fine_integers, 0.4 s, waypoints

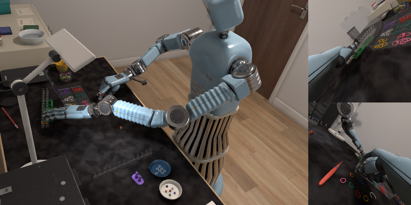R 487 -269 31, 31 6 -95, 93 17 32, 0, tips 25 93 121, 25 116 127, 7 69 81, -9 63 72, -21 61 63. L 686 -177 4, 5 -5 -100, -74 67 -7, 53, tips 58 -141 61, 28 -201 93, 5 -218 91, -20 -206 88, -45 -175 76. Camera 914 732 855, -47 -65 -60, -86 50 14
48749,-26881,3087,18682,22326,3646,0,2509,9333,12100,2490,11616,12738,651,6896,8138,-928,6293,7169,-2070,6077,6283,68643,-17704,425,-12690,28443,-954,5257,5762,-14050,6054,2850,-20133,9285,475,-21782,9134,-1967,-20618,8755,-4457,-17520,7633

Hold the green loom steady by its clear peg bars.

48742,-26891,3083,18696,22321,3640,0,2489,9285,12121,2445,11605,12731,654,6883,8136,-1024,6285,7177,-2040,6116,6291,68644,-17730,-129,-12699,28442,-946,5222,5727,-14086,6054,2902,-20413,8682,473,-21764,9192,-1962,-20613,8765,-4464,-17519,7630
